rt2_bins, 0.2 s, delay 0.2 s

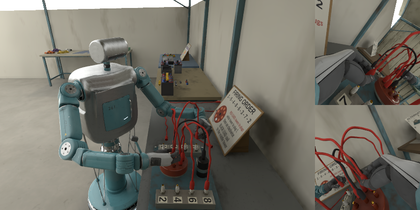R 629 -65 174, -15 95 -27, 98 18 7, 12, tips 15 32 125, 21 60 125, 4 59 125. L 610 172 138, 1 -99 -14, -100 -1 -1, 13, tips 14 -31 124, 21 -58 126, 4 -59 125. Base. Camera 1039 -599 699, -62 67 -41, 73 68 -2

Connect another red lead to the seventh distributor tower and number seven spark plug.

0 128 128 123 128 128 128 255 128 128 128 128 128 128 128 128 128 128 128 123 128 130 128 255 128 128 128 128 128 128 128 128 128 128 128 128
